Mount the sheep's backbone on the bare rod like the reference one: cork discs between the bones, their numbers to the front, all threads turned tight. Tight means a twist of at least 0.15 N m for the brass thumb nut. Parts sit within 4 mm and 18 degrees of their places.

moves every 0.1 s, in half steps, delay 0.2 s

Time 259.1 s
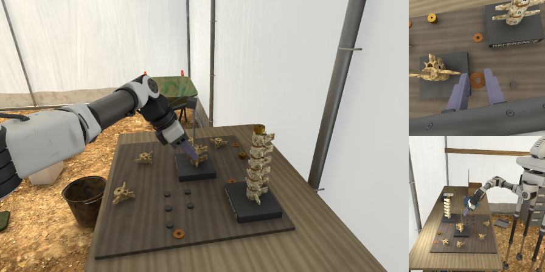C527 R491590408550585517533500405025e430539313

R484402550500486500500
R488414559500488500500
R493430566500492500500
R498454559500494500500
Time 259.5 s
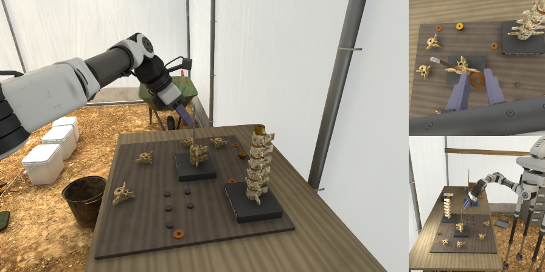C527 R488571417548585522541500409025e432531317

R502476544
R503492521
hold
hold
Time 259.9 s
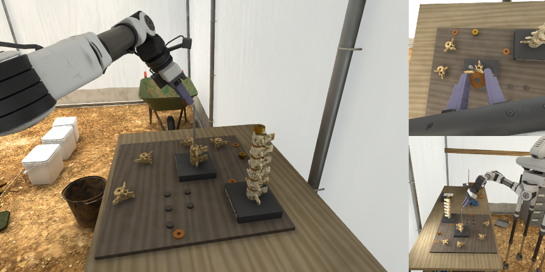C527 R487562428547585523544500410025e436525327

R500500500
R501500502
R512502511
R522506520
R522508522
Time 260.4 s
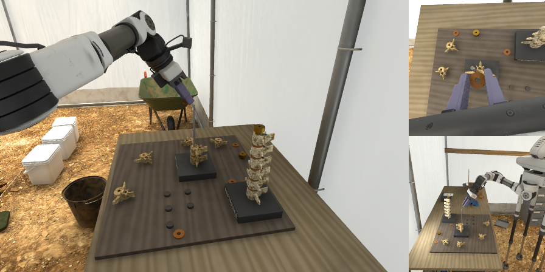C527 R488562429548585523544500410025e437525328

R519508517
R510508511
R503512503
R500514500
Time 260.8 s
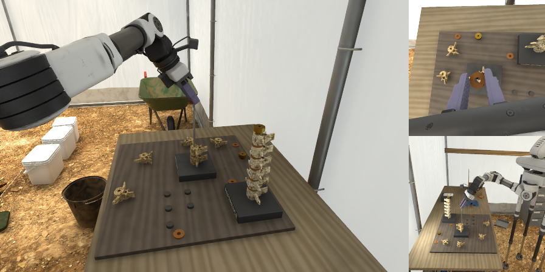C527 R492564433547585523544500410025e439526332

R500516500
R500520500
R500524500
R500528500
